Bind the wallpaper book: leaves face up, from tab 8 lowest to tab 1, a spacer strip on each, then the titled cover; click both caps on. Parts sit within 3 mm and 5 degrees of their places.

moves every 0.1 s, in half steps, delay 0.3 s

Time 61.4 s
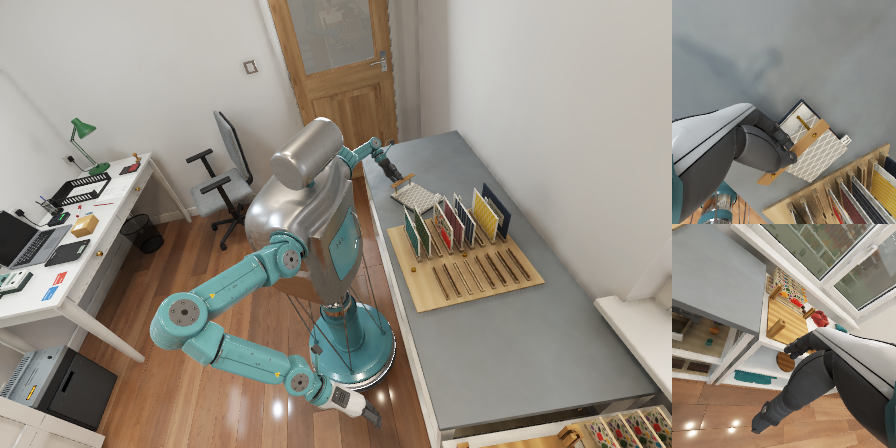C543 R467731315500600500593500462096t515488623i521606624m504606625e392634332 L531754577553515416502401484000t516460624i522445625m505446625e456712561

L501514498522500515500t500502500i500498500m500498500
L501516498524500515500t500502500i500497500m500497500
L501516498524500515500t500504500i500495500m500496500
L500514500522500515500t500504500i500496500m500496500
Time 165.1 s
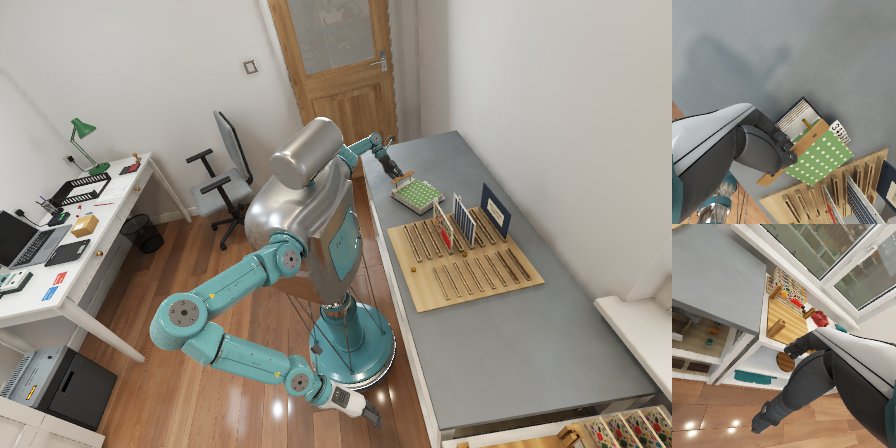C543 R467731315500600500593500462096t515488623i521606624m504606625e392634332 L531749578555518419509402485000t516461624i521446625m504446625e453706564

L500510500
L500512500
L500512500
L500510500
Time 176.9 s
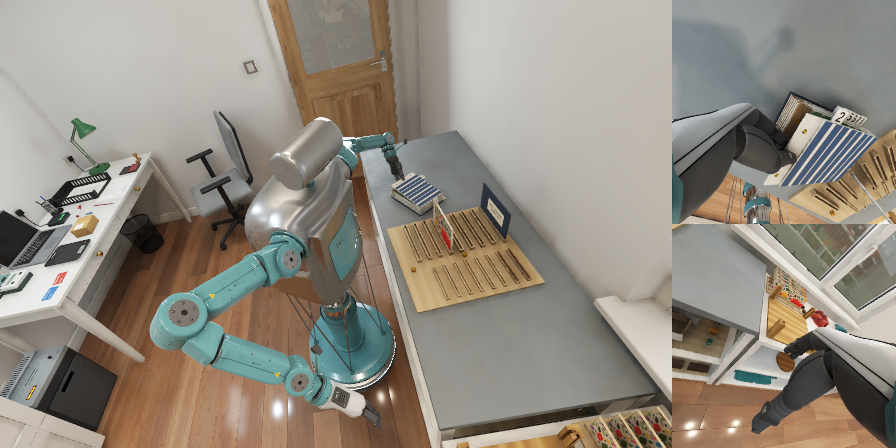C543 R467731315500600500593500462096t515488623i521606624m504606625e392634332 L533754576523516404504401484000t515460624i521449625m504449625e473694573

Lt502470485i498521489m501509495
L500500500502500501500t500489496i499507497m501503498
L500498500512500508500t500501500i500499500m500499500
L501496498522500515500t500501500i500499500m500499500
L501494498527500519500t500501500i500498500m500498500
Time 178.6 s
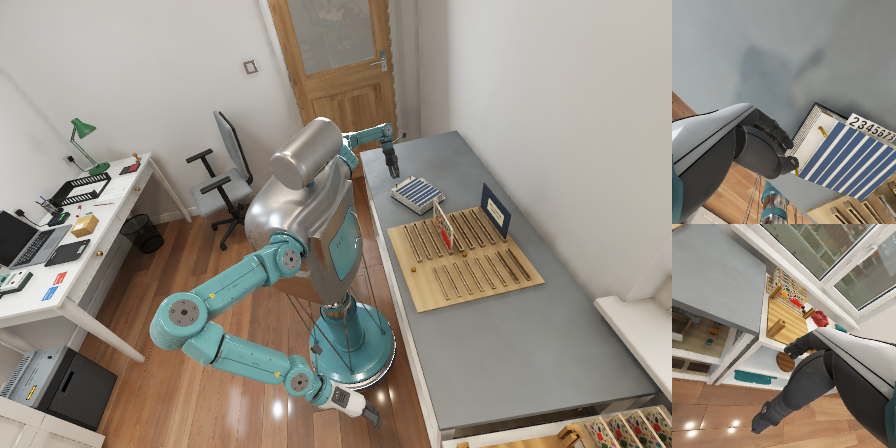C543 R467731315500600500593500462096t515488623i521606624m504606625e392634332 L528750585519539410518408464013t515467624i521439625m504439625e467690575

L503494497500502496500t500502500i500497500m501498500
L506484492502506492500
L512472484505512485500e482508496
L521462474506518477500m500499500e479516493
L532454460509526467500e478520490
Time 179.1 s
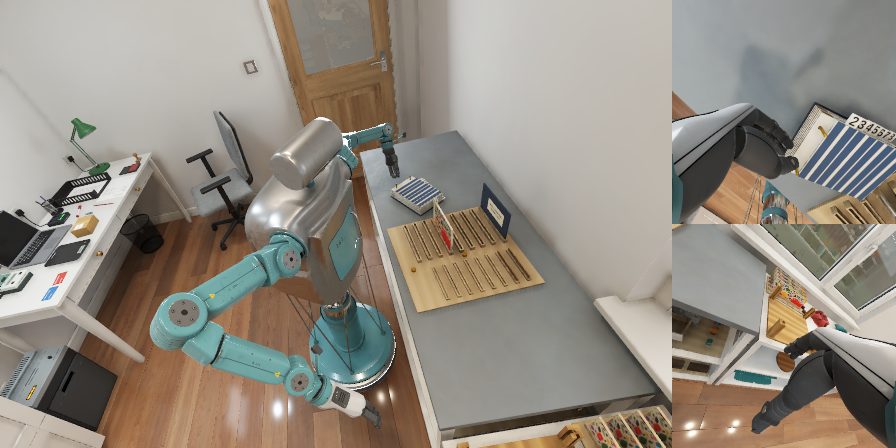C543 R467731315500600500593500462096t515488623i521606624m504606625e392634332 L528749584519539410515408464015t515468624i521438625m504438625e466690575

L542452442509530460500e478520490
L553464423511534457500e485522489
L561480407513534458500
L566500394516532461500
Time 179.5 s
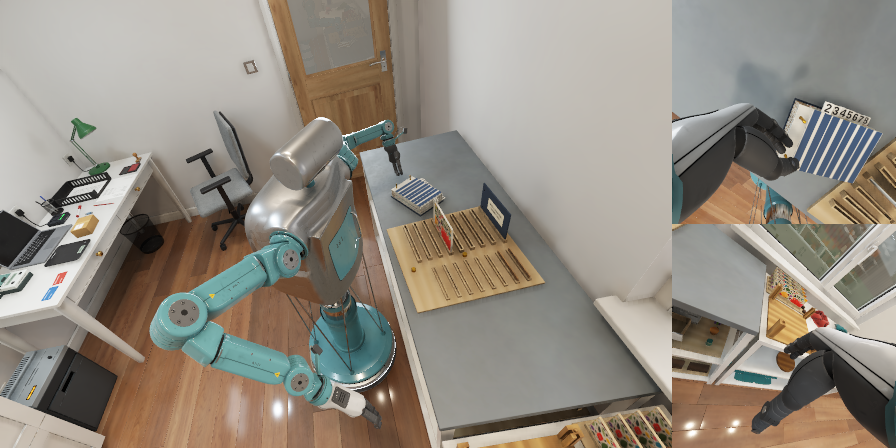C543 R467731315500600500593500462096t515488623i521606624m504606625e392634332 L533740577512541410492410458018t515469624i521437625m504437625e461693573

L567516388517530464500
L569528384517528468500
L569534384518526471500
L567536383519524473500
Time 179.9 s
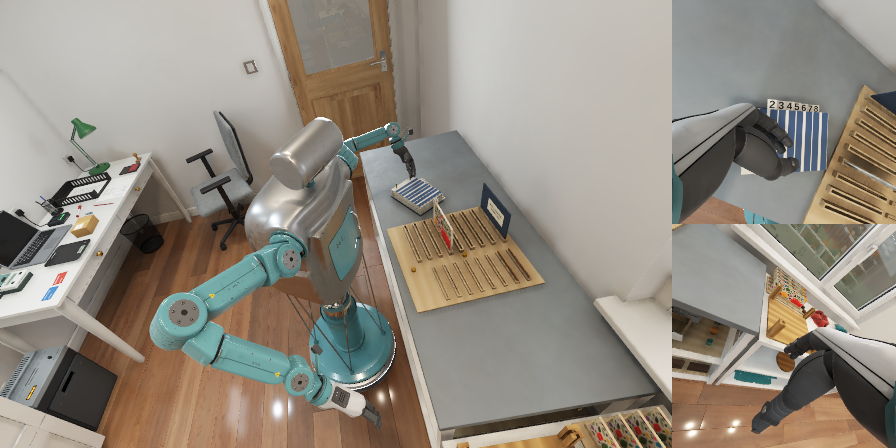C543 R467731315500600500593500462096t515488623i521606624m504606625e392634332 L546738557504549413456422455018t515469624i521437625m504437625e462699570

L567534383520524476500
L567530383522524477500
L564526386523522478500
L558522394524520482500
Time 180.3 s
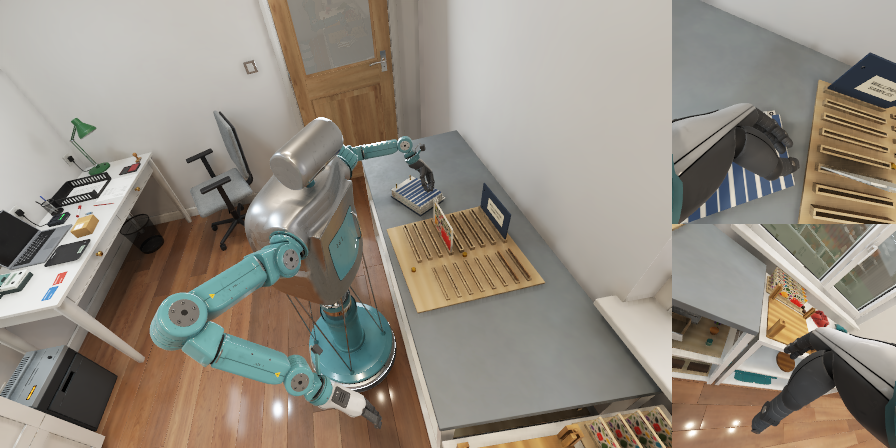C543 R467731315500600500593500462096t515488623i521606624m504606625e392634332 L560745533498560420433440457018t515469624i521437625m504436625e473703569

L553516403522518486500
L551512409521516488500
L551510409523516489500
L554508402527518488500
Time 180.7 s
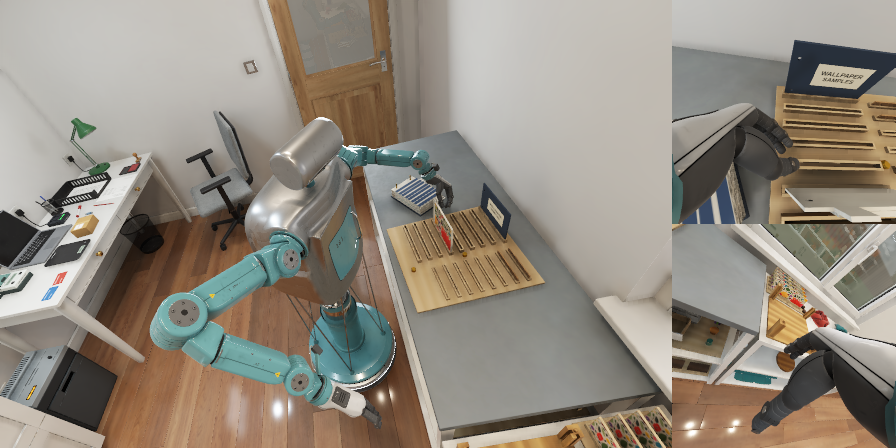C543 R467731315500600500593500462096t515488623i521606624m504606625e392634332 L572750510495573432419457461018t515469624i521437625m504436625e491703566

L557506390532520488500
L560502380534520487500
L560500374534520487500
L560500369536520488500
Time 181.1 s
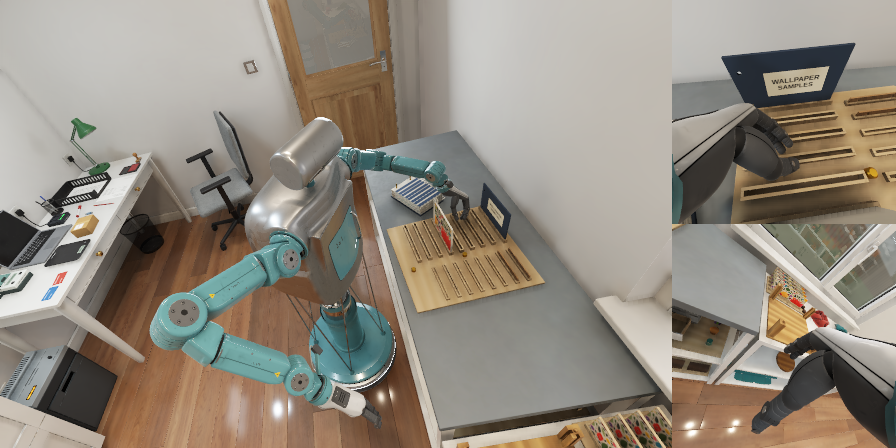C543 R467731315500600500593500462096t515488623i521606624m504606625e392634332 L583753490493584447411471466018t515469624i521437625m504436625e510711551

L558500370538518489500
L554502377536518488500
L548504386534518489500
L539510406528514491500
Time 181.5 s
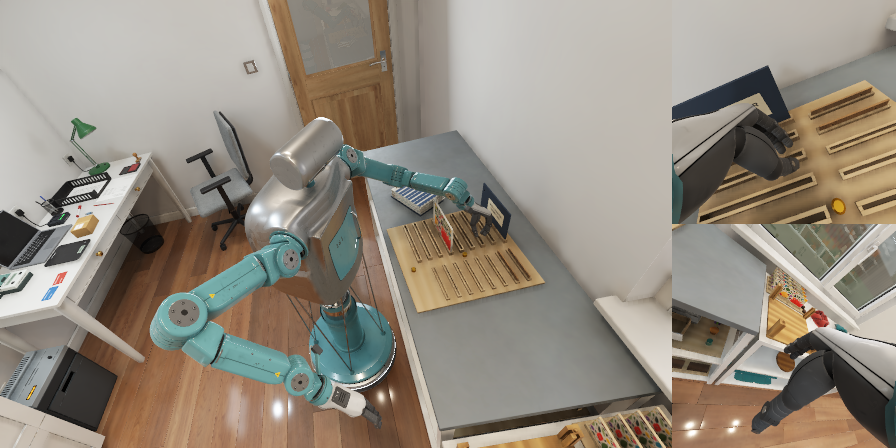C543 R467731315500600500593500462096t515488623i521606624m504606625e392634332 L596754465494596471404486474018t515469624i521437625m504436625e527714521

L531514428523510493500
L518516456513506495500
L509516476506504496500
L504514491503502499500
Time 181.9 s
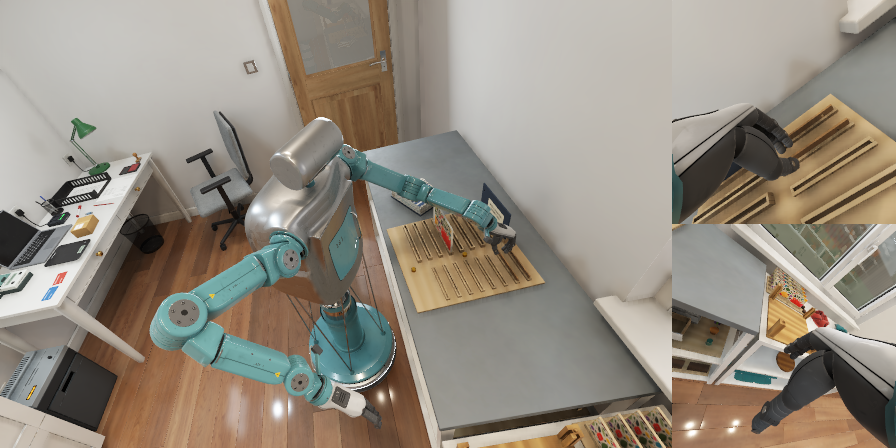C543 R467731315500600500593500462096t515488623i521606624m504606625e392634332 L606755443498600495401498483018t515469624i521437625m504436625e535708495

hold
hold
hold
hold
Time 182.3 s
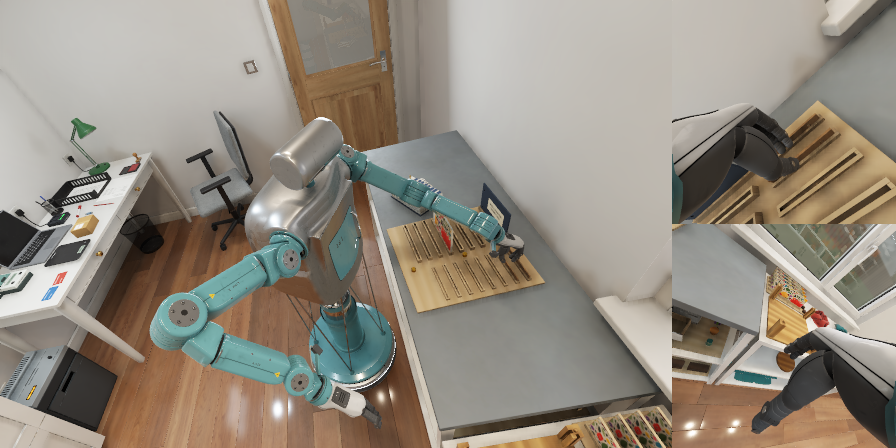C543 R467731315500600500593500462096t515488623i521606624m504606625e392634332 L608757439500600500401500486018t515469624i521437625m504436625e535706490

hold
L500512500t500495500i500505500m500505500
L500522500
L500526500i500506500m500505500
L500524500t500496500i500506500m500505500
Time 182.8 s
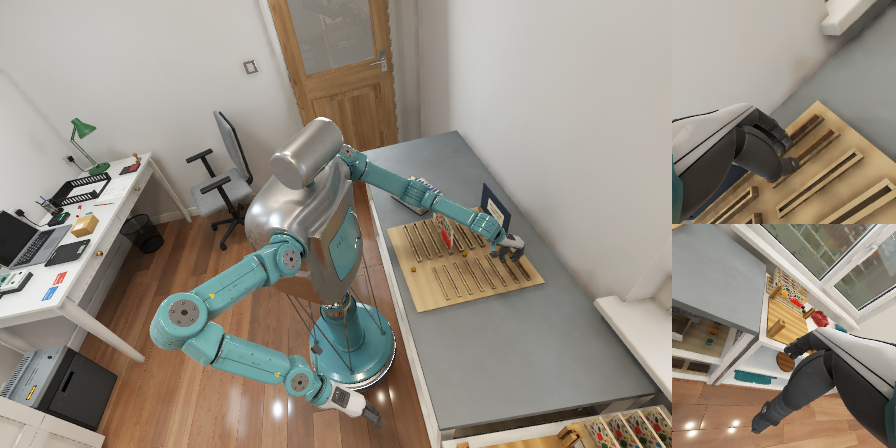C543 R467731315500600500593500462096t515488623i521606624m504606625e392634332 L608758439500600500401500486017t515469624i521437626m504437625e534707490

L500518500t500496500i500506500m500505500
L500510500t500496500i500506500m500505500
Lt500496500m500506500
Lt500498499i500503499m500501499
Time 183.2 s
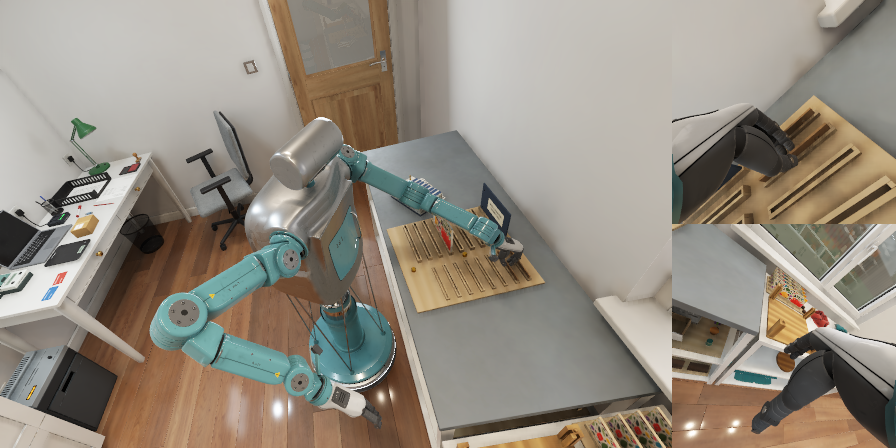C543 R467731315500600500593500462096t515488623i521606624m504606625e392634332 L608763439500600500401500486004t515463624i521444626m504444626e533708489

L498504499t501494498i500505498m500501499
Lt501492497i500506497m500502498
hold
hold
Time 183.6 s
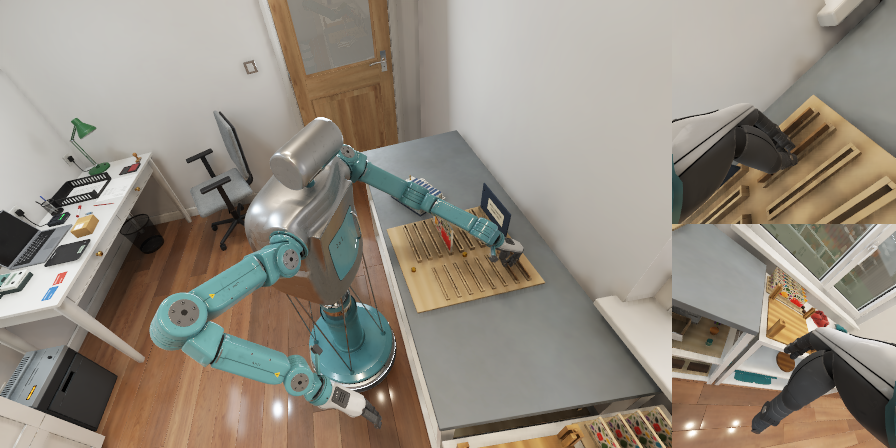C543 R467731315500600500593500462096t515488623i521606624m504606625e392634332 L608763439500600500401500486001t515462624i521446626m504446626e533708489

L500488500
L499474502
L498462510497498501500
L492458523493496501500
L484462543486492502500
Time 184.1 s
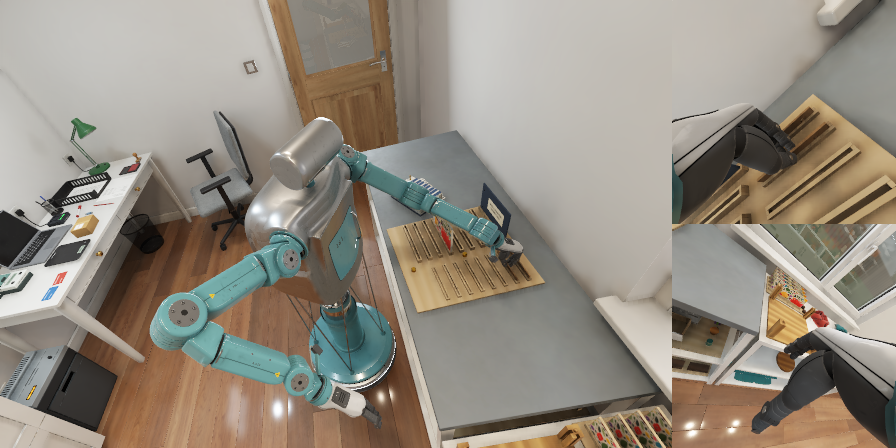C543 R467731315500600500593500462096t515488623i521606624m504606625e392634332 L608762439500600500401500486000t515461624i522446626m504446625e534707490

L476468566478488505500e494518594
L466468592471482506500
L459468613465478508500
L451470625462476511500
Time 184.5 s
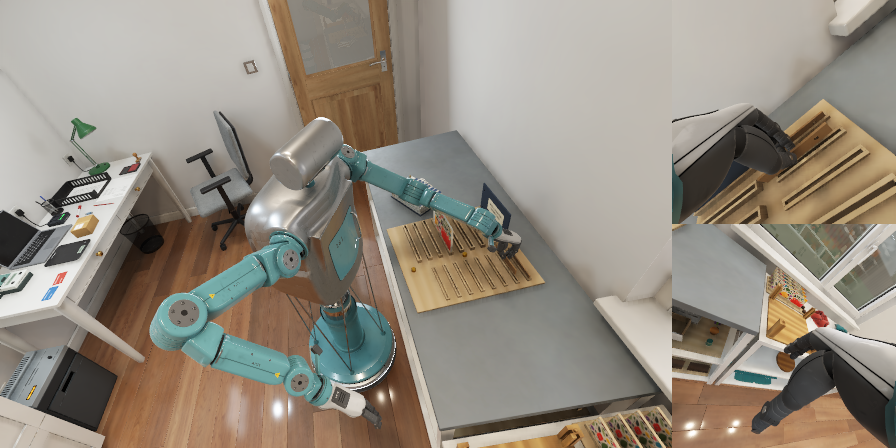C543 R467731315500600500593500462096t515488623i521606624m504606625e392634332 L606754445499600492402498482000t515461624i522446626m504446625e533710503

L449474630461476513500
L445478633461474513500
L442484632462472511500
L440488624464474512500
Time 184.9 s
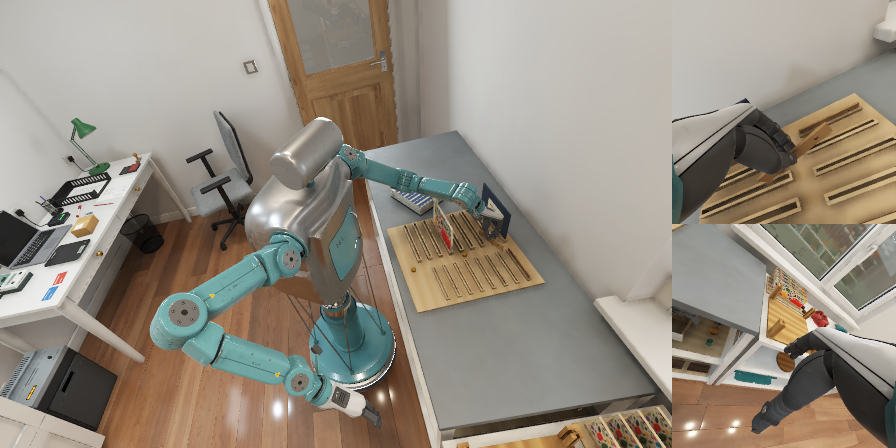C543 R467731315500600500593500462096t515488623i521606624m504606625e392634332 L596747467497594467406486469000t515461624i522447625m504446625e523714531

L443490619466474513500
L443492615468474512500
L442492612470474513500
L437490612471472515500
